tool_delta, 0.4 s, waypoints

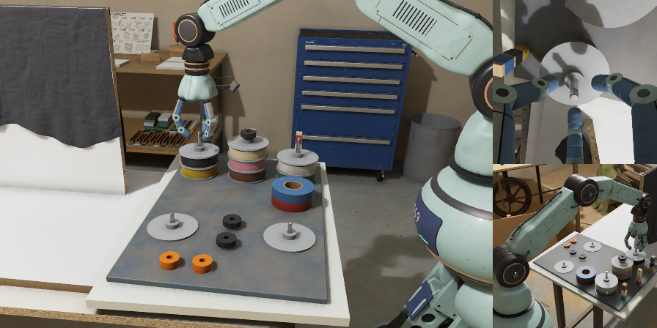R -113 376 1043, 1 100 0, -37 0 -93, 43, tips 0 -29 146, 26 15 147, -26 15 146. Base. Camera 554, 1 41 91, 100 -2 0

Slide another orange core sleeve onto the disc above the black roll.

R522560464500500500499t500500500i500500500m500500500
